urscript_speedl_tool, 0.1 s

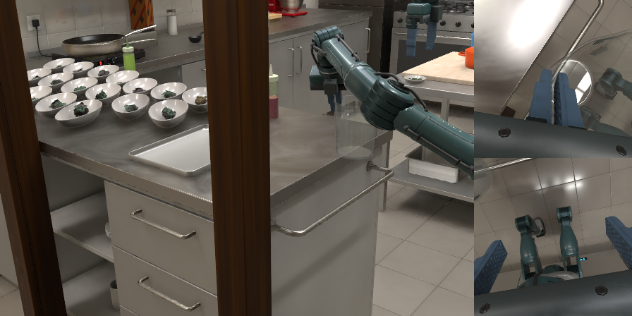R 482 281 1521, 0 100 0, 65 0 76, 110. L 250 414 1453, 19 90 40, 95 -5 -32, 5. Camera 1489, -1 36 93, 100 3 0

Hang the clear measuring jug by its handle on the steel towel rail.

speedl(in_tool([0.000, 0.000, 0.000, 0.00, 0.00, 0.00]), a=5) # right
rq_move(0) # right
speedl(in_tool([0.038, 0.112, 0.089, -0.57, -0.08, 1.23]), a=5) # left
rq_move(255) # left
